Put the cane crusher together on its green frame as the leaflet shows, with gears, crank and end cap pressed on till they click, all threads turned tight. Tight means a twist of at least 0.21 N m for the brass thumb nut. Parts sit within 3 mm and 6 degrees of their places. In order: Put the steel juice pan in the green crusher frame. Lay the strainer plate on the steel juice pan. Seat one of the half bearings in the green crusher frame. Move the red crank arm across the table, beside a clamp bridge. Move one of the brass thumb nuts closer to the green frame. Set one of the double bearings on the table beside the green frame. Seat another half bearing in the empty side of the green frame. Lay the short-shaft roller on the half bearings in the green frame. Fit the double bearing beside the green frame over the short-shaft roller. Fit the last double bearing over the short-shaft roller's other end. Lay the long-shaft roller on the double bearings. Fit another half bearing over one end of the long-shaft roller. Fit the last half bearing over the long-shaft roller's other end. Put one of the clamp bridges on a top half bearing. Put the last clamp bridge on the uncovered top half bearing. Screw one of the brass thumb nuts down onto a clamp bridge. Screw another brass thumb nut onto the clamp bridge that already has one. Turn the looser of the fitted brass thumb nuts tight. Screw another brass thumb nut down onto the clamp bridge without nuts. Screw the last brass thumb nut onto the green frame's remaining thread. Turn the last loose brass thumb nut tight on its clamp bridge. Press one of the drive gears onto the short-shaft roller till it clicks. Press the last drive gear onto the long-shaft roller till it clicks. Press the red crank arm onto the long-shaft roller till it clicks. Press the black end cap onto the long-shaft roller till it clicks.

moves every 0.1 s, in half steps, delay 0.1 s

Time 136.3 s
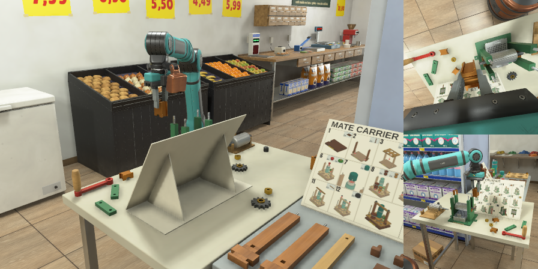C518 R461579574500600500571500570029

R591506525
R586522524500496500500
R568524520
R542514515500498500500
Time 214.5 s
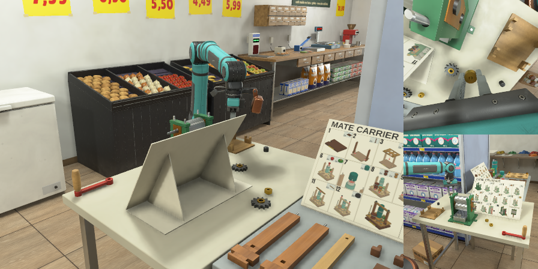C518 R531607600500600500502500600025

R424390492500386502500
R406420489502390500500
R394448486502394501500
R401472487502412501500
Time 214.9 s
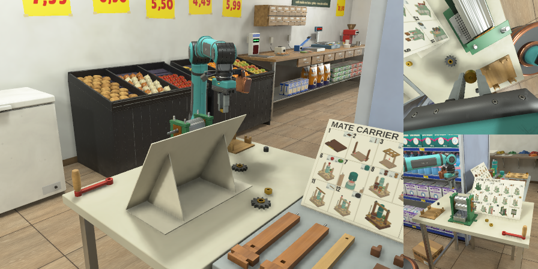C518 R519590599500600499444501583025

R421488491499432502500
R451494495499460501500
hold
hold
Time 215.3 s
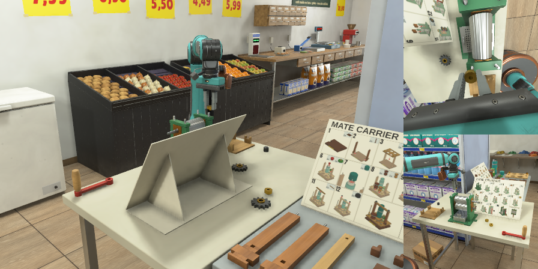C518 R507588597500600500419501558025

hold
R499498503
hold
R499498503
R499504503500498500500
R498510504
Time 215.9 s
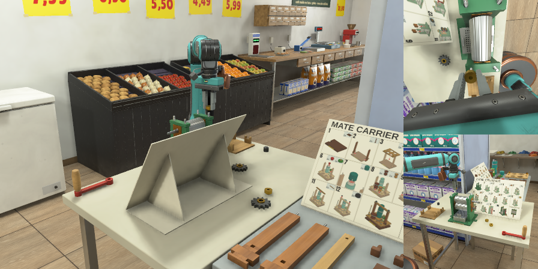C518 R506588597500600500418500557025

R498516504
R498518504
R499520503
R499520503
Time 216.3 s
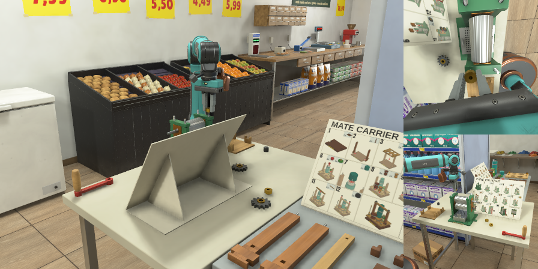C518 R506591597500600500417500556025

R501518502
R501512502500508500500
R501506502500546500500
R499502503500592500500
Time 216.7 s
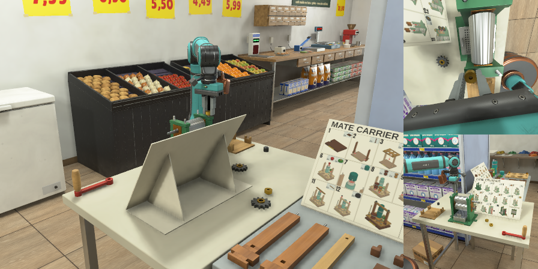C518 R506594597500600500418500558025

R500500503500628500500
R500500503500646500500
R500500503500652500500
R499500502500654500500
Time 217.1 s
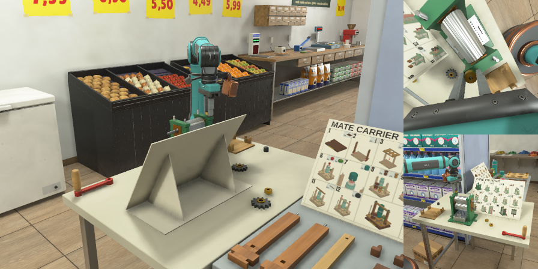C518 R506594597500600500469500595025

R500500502500654500500
R500500502500654500500
R500500502500654500500
R501500502498654501500
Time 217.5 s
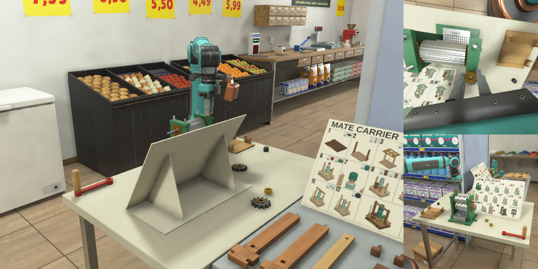C518 R506594597500600500549500587025

R500500503498654501500
R500500503500654500500
R499500502500654500500
R499500502500654500500
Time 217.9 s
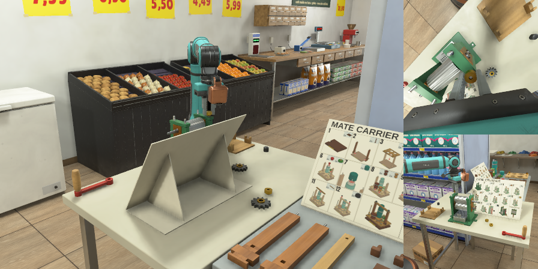C518 R506594597500600500594500533025

R500500502498656500500
R500500502498656500500
R501500502498656501500
R499500503500654500500
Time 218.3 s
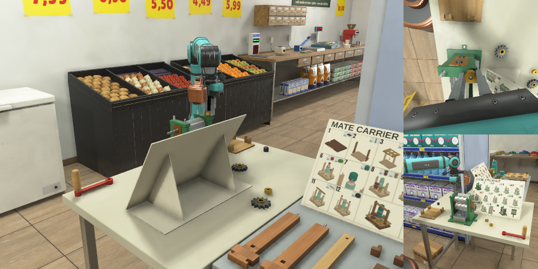C518 R506594597500600500583500444025

R498500501500654500500
R499500502500654500500
R499500502500654500500
R499500502500654500500
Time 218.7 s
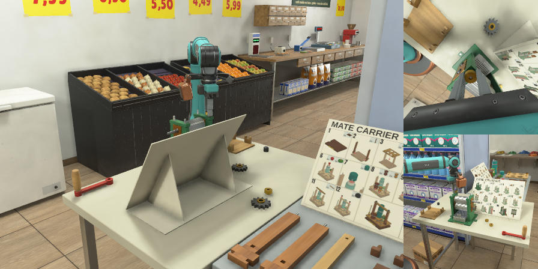C518 R506594597500600500515500401025

R500500502500654500500
R500500502500656500500
R499500503500654500500
R499500503500630500500
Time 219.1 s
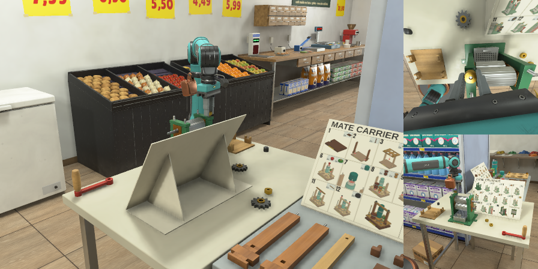C518 R506594597500600500437500422025

R499500501500600500500
R499500502500562500500
R499500502500536500500
hold
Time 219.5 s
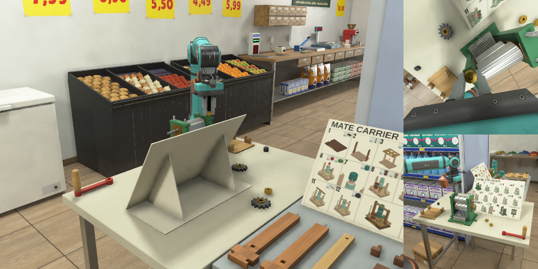C518 R506594597500600500407500464025

hold
hold
hold
R499500502500500500511
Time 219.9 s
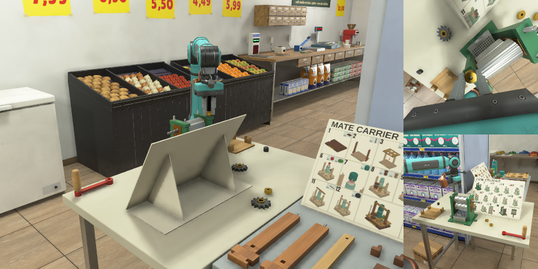C518 R506594597500600500405500469025

hold
hold
hold
R501498504497496501500
R501496503499462502500
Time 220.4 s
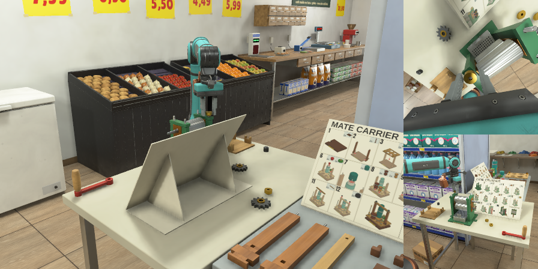C518 R506595597500600500405500469036

R501496503500418500500
R501496503500378500500
R501496503500358500500
R500496503500350500500
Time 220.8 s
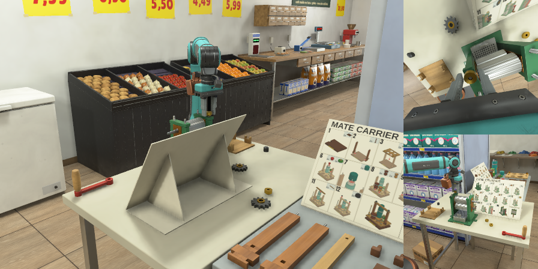C518 R506595597500600500426500433036

R500496503499348501500
R501498502500346500500
R501498502498346501500
R500496504500346500500
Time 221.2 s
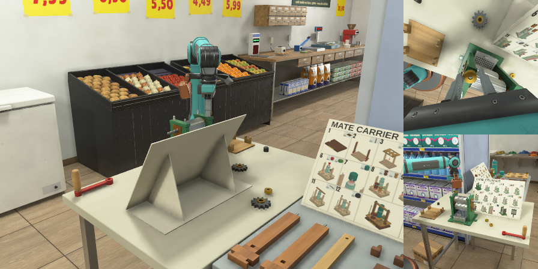C518 R506595597500600500498500400036

R500496504500346502500
R501496504499346502500
R501498503500346500500
R500498503500346500500
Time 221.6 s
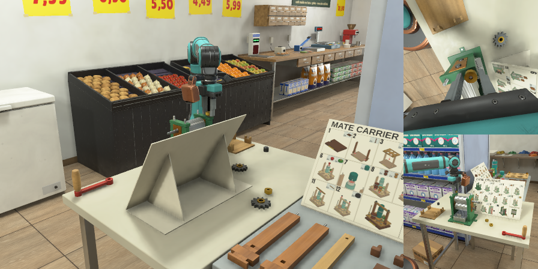C518 R506595597499600500573501431036

R501498502500346500500
R501498502500346500500
R500496502500346500500
R500496502500346500500
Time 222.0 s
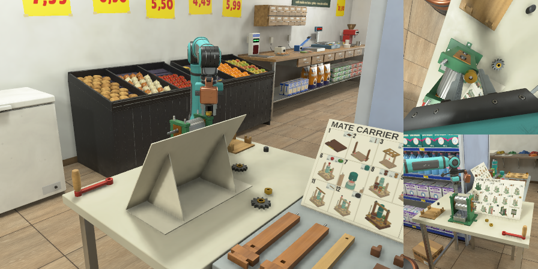C518 R506595597499600500600501507036

R500496502500346500500
R501498503500346500500
R501498503500346500500
R500498503501346499500
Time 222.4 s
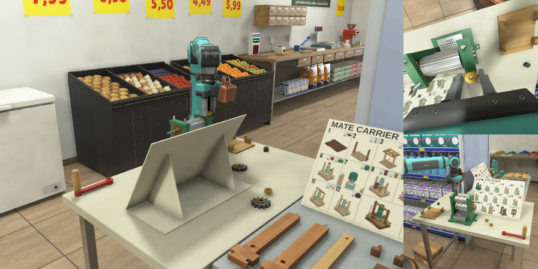C518 R506595597499600500562501578036

R499498503502348499500
R501498504502372499500
R501498504500402500500
R502496504500438500500
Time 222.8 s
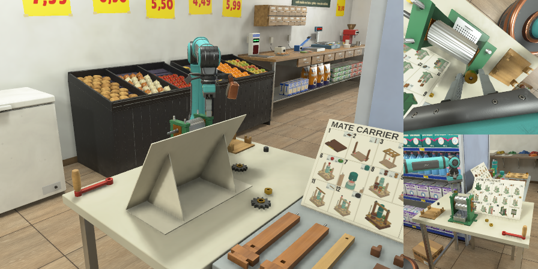C518 R506595597500600500490500599036

R500496502500466500464
hold
hold
hold
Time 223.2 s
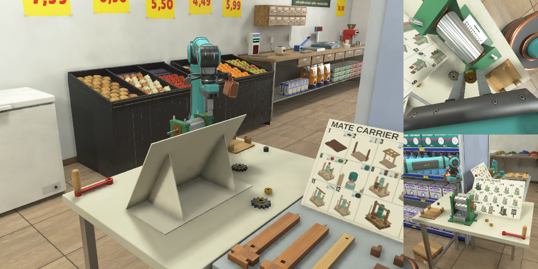C518 R506594597500600500469500595025

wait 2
R501498503500546500500
R501498503500592500500
R501498502500630500500
R500498502500646500500
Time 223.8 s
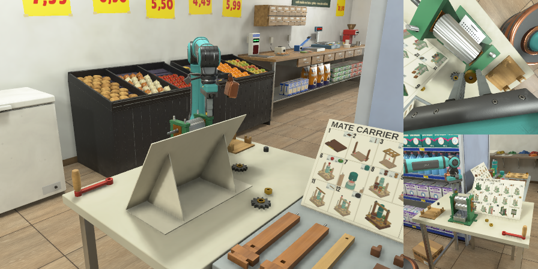C518 R506594597500600500486500599025

R500498502500650500500
R500498502500654500500
R501498502500654500500
R501498502500654500500
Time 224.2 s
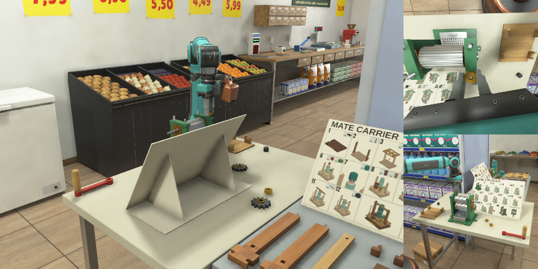C518 R506595597500600500561500579025

R500498503500654500500
R499498502500654500500
R499498502498654499500
R500498502498654500500
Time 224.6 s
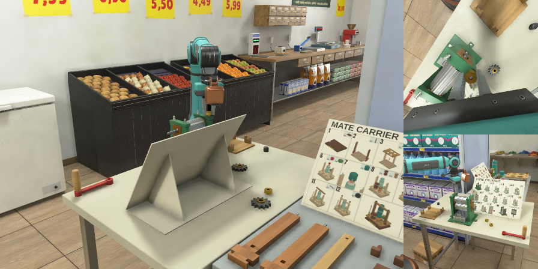C518 R506595597500600500600500509025

R500498502498654500500
R501498502498654501500
R498498501500654500500
R499498501500654500500
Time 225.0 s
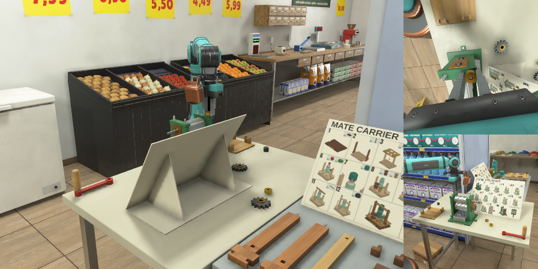C518 R506595597500600500574500432025

R499498502500654500500
R499498502499654502500
R500498502500654500500
R498498502500654500500
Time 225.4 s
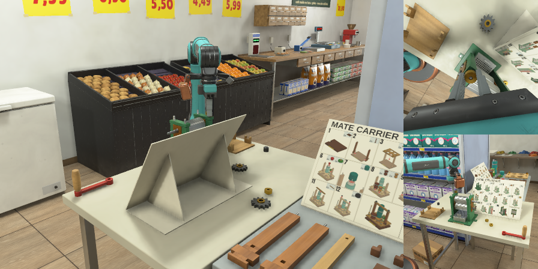C518 R506595597500600500500500400025

R498498502500654500500
R499498503500648500500
R500498503498624501500
R500498503500592500500
